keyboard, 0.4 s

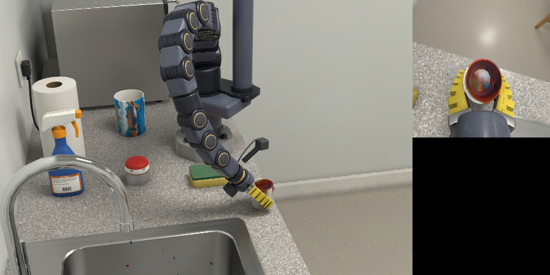R 115 785 1170, 61 76 24, 37 -1 -93, 38. Camera 816, -1 47 88, 100 2 0

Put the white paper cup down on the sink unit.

> f5 x5
